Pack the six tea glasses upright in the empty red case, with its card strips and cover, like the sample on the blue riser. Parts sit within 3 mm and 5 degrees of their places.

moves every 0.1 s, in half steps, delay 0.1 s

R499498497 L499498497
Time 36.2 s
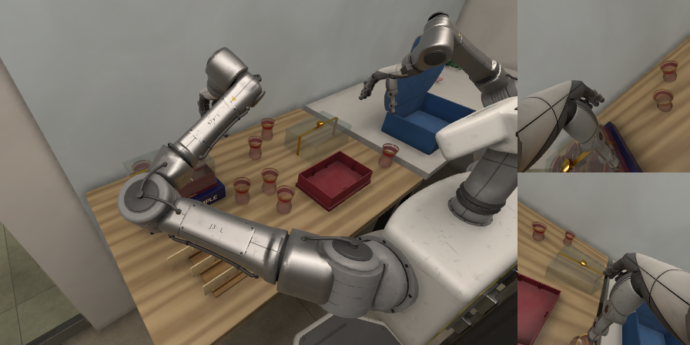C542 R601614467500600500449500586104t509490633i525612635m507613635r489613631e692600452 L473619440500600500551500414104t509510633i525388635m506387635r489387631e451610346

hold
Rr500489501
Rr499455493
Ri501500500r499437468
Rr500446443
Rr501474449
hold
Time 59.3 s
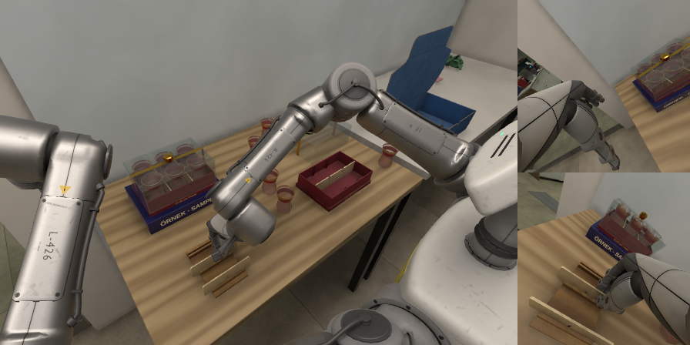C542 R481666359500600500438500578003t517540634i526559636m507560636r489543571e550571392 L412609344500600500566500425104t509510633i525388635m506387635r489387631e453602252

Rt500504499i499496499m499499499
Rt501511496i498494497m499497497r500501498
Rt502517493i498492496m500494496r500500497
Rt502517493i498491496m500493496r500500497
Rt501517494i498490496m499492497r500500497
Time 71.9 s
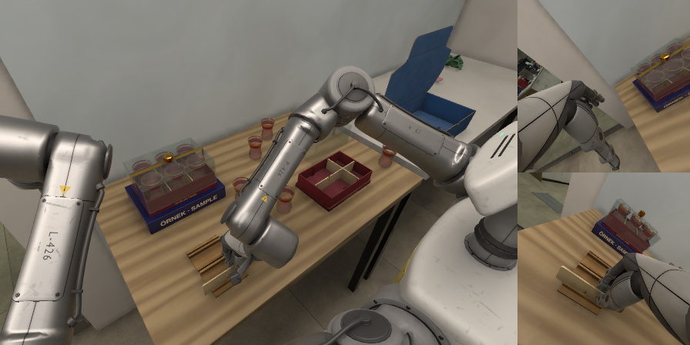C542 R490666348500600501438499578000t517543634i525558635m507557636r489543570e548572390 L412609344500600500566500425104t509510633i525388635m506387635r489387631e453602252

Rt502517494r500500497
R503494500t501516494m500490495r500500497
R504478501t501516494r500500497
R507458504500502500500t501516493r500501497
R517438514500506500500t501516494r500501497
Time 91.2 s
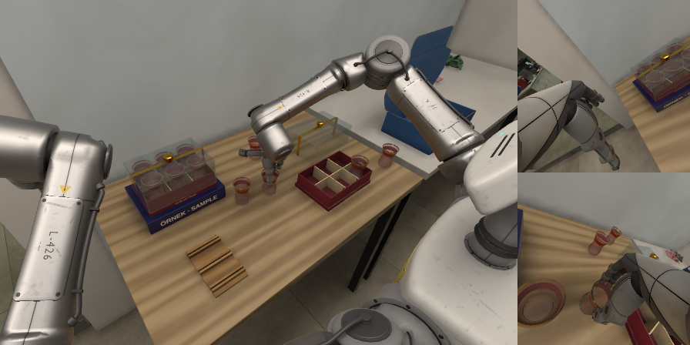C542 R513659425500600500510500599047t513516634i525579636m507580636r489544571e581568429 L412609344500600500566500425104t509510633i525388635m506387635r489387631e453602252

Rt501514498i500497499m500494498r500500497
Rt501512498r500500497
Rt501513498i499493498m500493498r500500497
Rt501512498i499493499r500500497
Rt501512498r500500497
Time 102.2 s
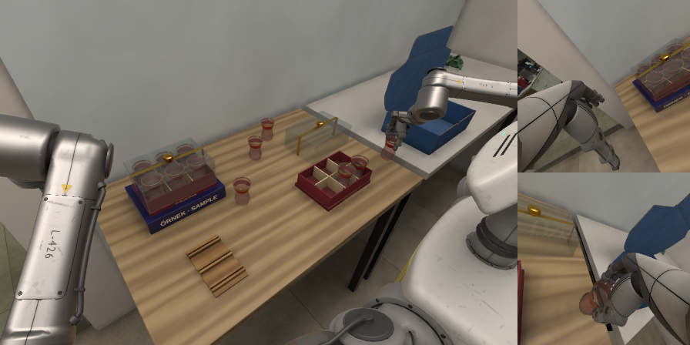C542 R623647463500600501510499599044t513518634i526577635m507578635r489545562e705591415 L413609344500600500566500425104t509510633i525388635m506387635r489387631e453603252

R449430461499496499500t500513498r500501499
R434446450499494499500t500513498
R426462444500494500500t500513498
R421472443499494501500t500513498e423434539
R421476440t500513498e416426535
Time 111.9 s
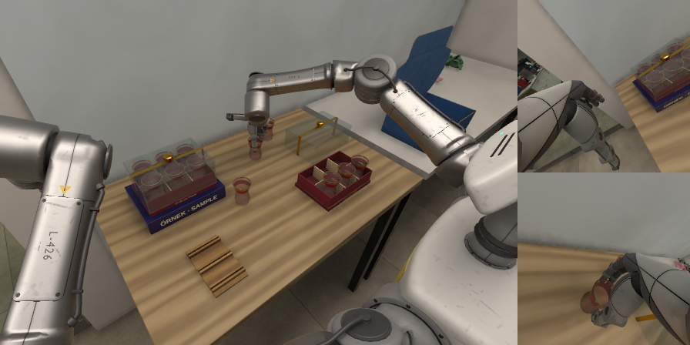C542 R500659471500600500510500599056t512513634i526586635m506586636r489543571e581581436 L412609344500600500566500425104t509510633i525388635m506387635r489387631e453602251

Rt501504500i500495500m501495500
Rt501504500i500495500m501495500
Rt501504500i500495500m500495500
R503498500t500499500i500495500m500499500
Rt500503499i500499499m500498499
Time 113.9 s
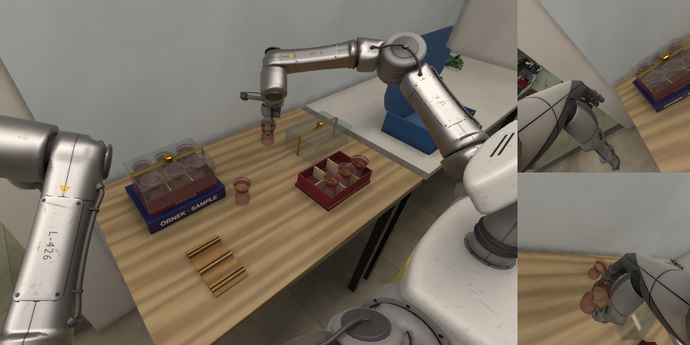C542 R514638468500600501511500599044t513518634i526578635m507579635r489546560e595568437 L412609344500600500566500425104t509510633i525388635m506387635r489387631e453602251

R600470477t500512498
R600470477499502499500t500512498
R601472476t500512498
R603472477t500512498
R603472477499502499500t500512499
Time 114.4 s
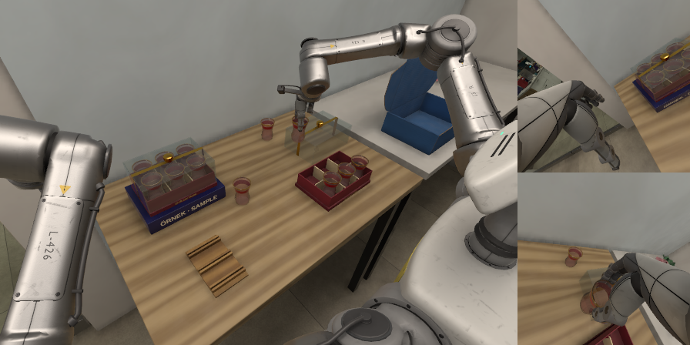C542 R541630462499600501512499599044t513518634i526578635m507579635r489547560e620558438 L412609344500600500566500425104t509510633i525388635m506387635r489387631e453602252

R600472477t500512499
R600472477497502497500t500512499e590494487
R600476477497502497500t500512498e593500485
R597498477499502499500t500512498e588512487
R587522482t500512498
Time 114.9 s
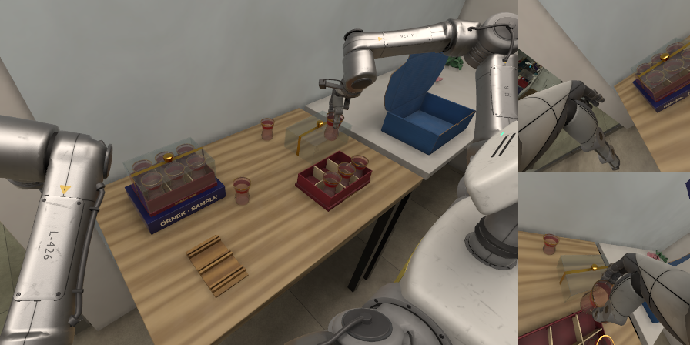C542 R568624456499600500513500599044t513518634i526578635m507579635r489547560e648556435 L412609344500600500566500425104t509510633i525388635m506387635r489387631e453603252

R556540488t500512498
R525546494t500512498
R507530498t500512498
Rt500512498
R503498497t500512499
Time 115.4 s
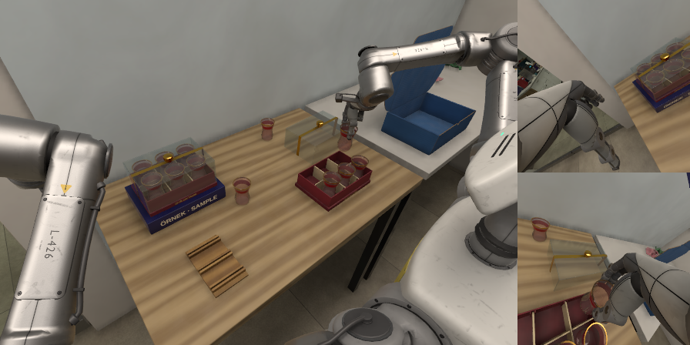C542 R577633454500600500514500599044t513518634i526578635m507579635r489547560e659561435 L412609344500600500566500425104t509510633i525388635m506387635r489387631e453603252

Rt500512499
Rt500512499
Rt500512498
R503512500t500512498m499494499
R503534500t500512498
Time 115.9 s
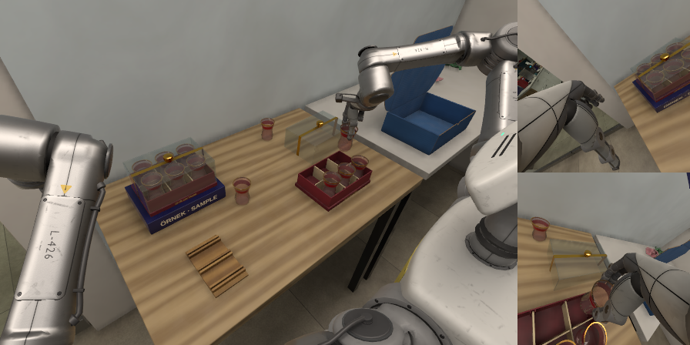C542 R578633454500600500514500599044t513518634i526578635m507579635r489547560e659561435 L413609344500600500566500425104t509510633i525388635m506387635r489387631e453603252

R503552500t500512498
R503562500500502500500t500512498e476510516
R501564499t500512498e473510516
R501558499t500512498e476514516
R504546499t500512498e482514513
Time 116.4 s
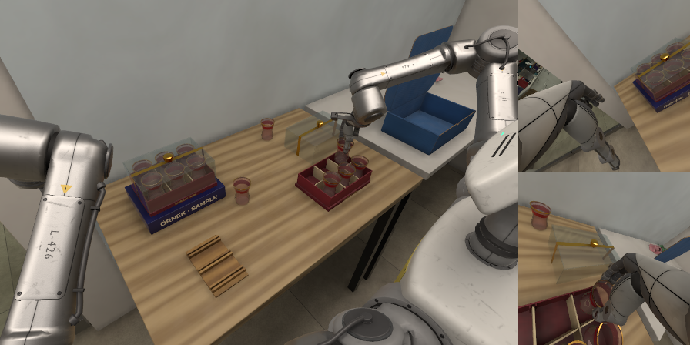C542 R578649454501600500514500599044t513518634i525578635m506579636r489547560e654564439 L413609344500600500566500425104t509510633i525388635m506387635r489387631e453603252

R504532499t500512498
R501518499t500512498
Rt500512498
Rt499512498
Rt499512498
Rt499512498
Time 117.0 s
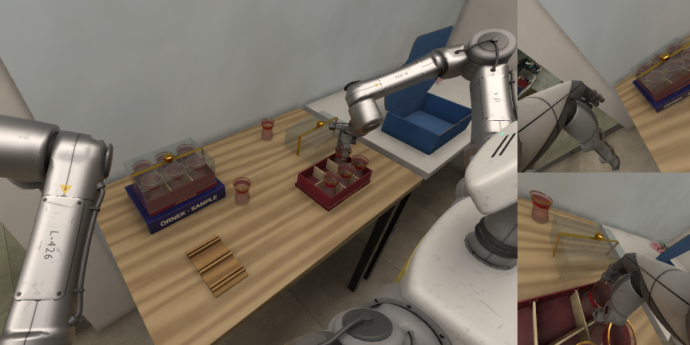C542 R578655454500600500514500599044t513518634i525578635m506579636r489547560e651566441 L413609344500600500566500425104t509510633i525388635m506387635r489387631e453603252

R503500500t500506499i500498500m500497499
Rt500501500i500500501m500499500
R503500500t500499500i500501500m500501500
R501500499m500501500
Rt500499500i500501499m500501500
Rt500499500i500502500m500501500
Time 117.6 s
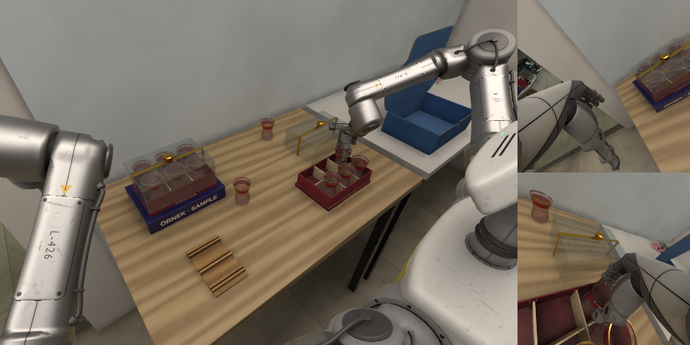C542 R578656454500600500514500599047t513517634i526579635m506580636r489547560e651566441 L413609344500600500566500425104t509510633i525388635m506387635r489387631e453603252

Rt499495500i500505500m500505500
Rt499493500i500509500m500510500r500498505
Rt499493500i500510500m500511500
Rt499497500r500499506
Ri500504500r500499506
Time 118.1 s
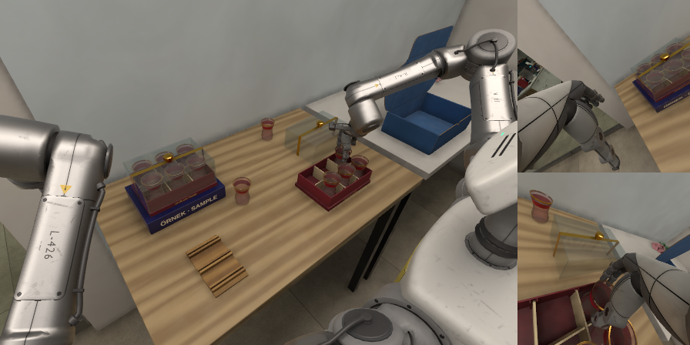C542 R578656454500600500514500599064t512510634i526590635m506591636r489545565e651566441 L413609344500600500566500425104t509510633i525388635m506387635r489387631e453603252

Rr500499505
Rr500499504
R503486500t500498500i500503500m500503499r500499502
R501464499t499496500i500505500m500504500
R494440494
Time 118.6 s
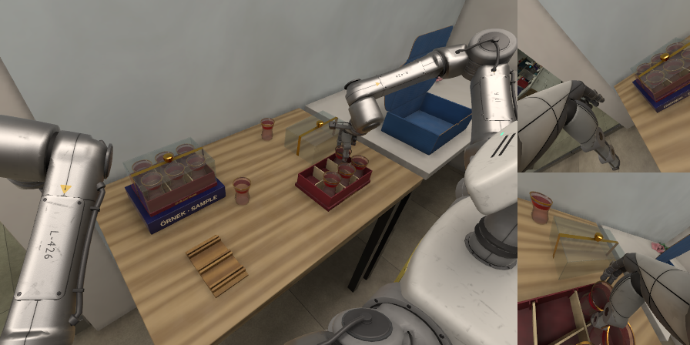C542 R578653454500600500514500599069t512509634i526593635m506594635r489544571e651566441 L412609344500600500566500425104t509510633i525388635m506387635r489387631e453603252

R481424488500498500500
R459428479500494500500
R433444468500490500500e440464492
R415464459500488500500e414464494
R406484453500486500500e402474497
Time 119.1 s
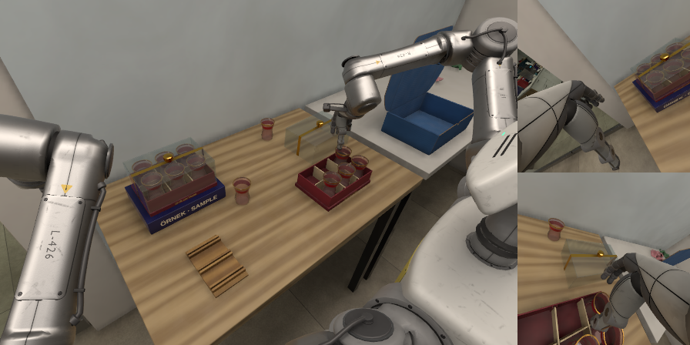C542 R566636448500600500509500600075t511506634i526597635m506596636r489543571e647559437 L413609344500600500566500425104t509510633i525388635m506387635r489387631e453603252

R405496452499486501500e398484496
R405500452500486503500
R406500453500486503500
R406500453500486503500
R405500455500486503500
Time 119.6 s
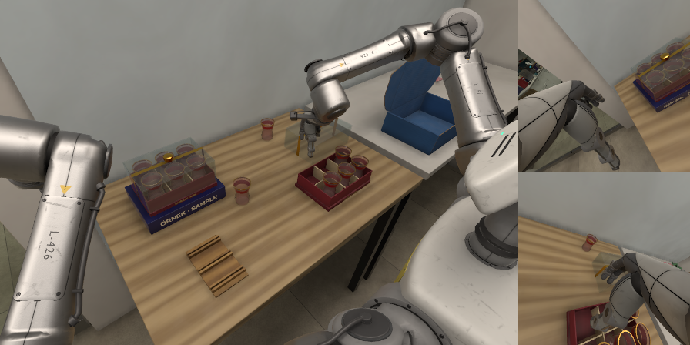C542 R539636435500600500496500600075t511506634i526597635m506596636r489543571e620554435 L412609344500600500566500425104t509510633i525388635m506387635r489387631e453602252

R405500455499486501500e408502474
R405500455499486501500
R406498453501486501500
R407500455501486501500
R406502456500486503500
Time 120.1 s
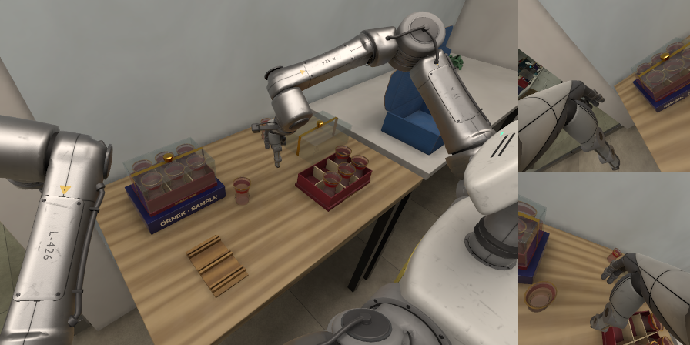C542 R512636422501600500483500599075t511506634i526597635m506596636r489543571e595555428 L412609344500600500566500425104t509510633i525388635m506387635r489387631e453602252

R412518459500486503500
R423542464500488503500
R446556475
R474558489
R494544497500498503500
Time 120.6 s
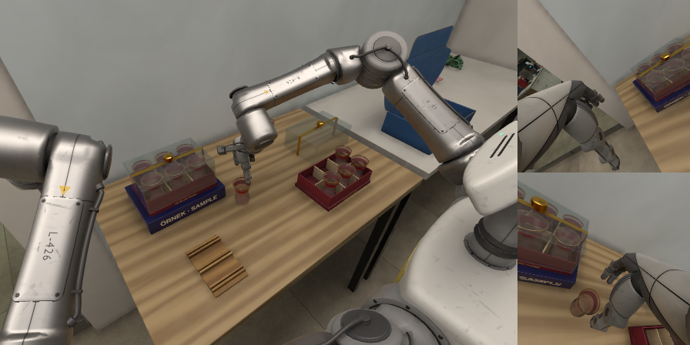C542 R491646413501600500474501597075t511506634i526597635m506596636r489543571e574563420 L412609344500600500566500425104t509510633i525388635m506387635r489387631e453602252

R503520500
hold
hold
hold
R501520501t501503500i500496500m500497500e490508496
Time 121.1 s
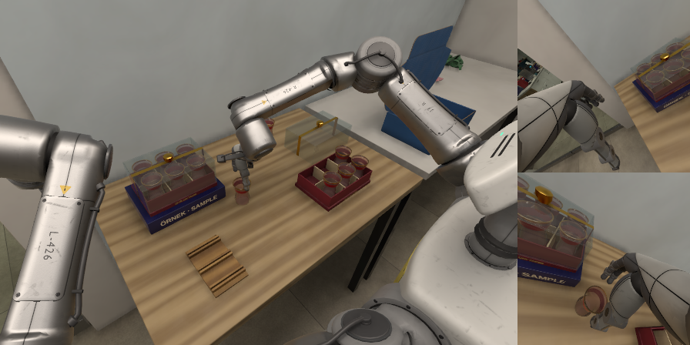C542 R491650413500600500473500596075t511506634i526597635m506596636r489543571e572566421 L412609344500600500566500425104t509510633i525388635m506387635r489387631e453602252

R503542500501500501500t501505500i500494500m500495500e483520497
R503540500i500494500e484524502
R503528500t501504500i500494500m500495499e487520502
R503514500t501504500i500494500m500495499
Rt501504500i500495500m500495500
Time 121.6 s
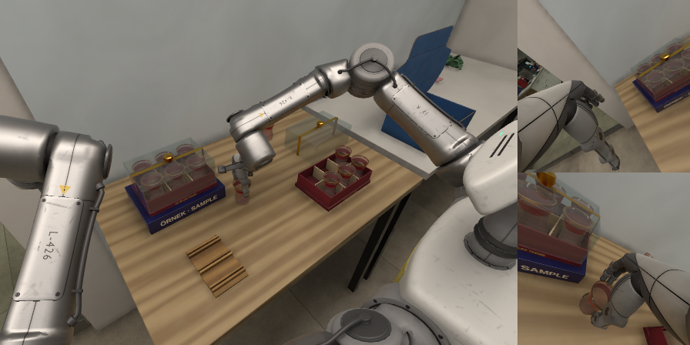C542 R490659413500600500473500596063t512511634i526589635m506590635r489543571e570570420 L412609344500600500566500425104t509510633i525388635m506387635r489387631e453602252

R503498500t501504500i500495500m500495500
Rt501504500i500495500m500495500
Rt501504500i500495500m500495500
Rt501504500i500495500m500495500
Rt501504500i500496500m500495500
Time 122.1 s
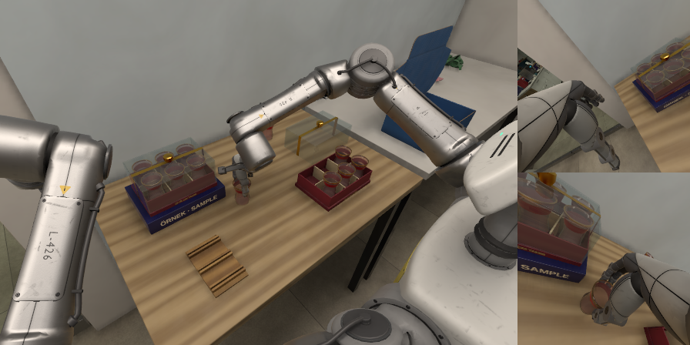C542 R490659413500600500473500596049t513517634i526581635m506582635r489543571e569570420 L412609344500600500566500425104t509510633i525388635m506387635r489387631e453602252

Rt500499500i500495500m500495500
Rt500502500i500499500m501500500
Rt501508499i500499499m500499499r500500498
Rt501514499i499498500m500498499r500500497
Rt501513498i499496499m500496498r500500497
Rt501511498i499493499m500493498r500500497
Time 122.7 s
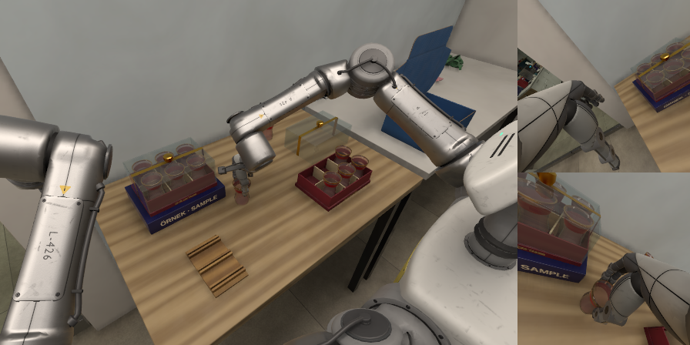C542 R490659413500600500473499596045t513519634i526580635m507581635r489543570e569570420 L412609344500600500566500425104t509510633i525388635m506387635r489387631e453602252

Rt500511499i499492499r500500497
Rt500511499m500493499r500500497
Rt501511499r500501497
R504494499t501512498r500501497
R506480500t501513498r500501497
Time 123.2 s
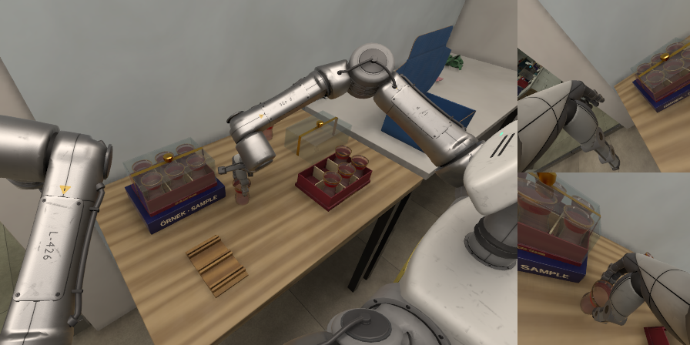C542 R490659413500600500473499596044t513519634i525579635m507579635r489544565e569570420 L412609344500600500566500425104t509510633i525388635m506387635r489387631e453602252

R507460501t501513498r500501497
R517442505500502500500t501512498
R530432509500504500500t501512498r500501498
R551432519500508500500t501512498r500502499
R570440529499512499500t501512498
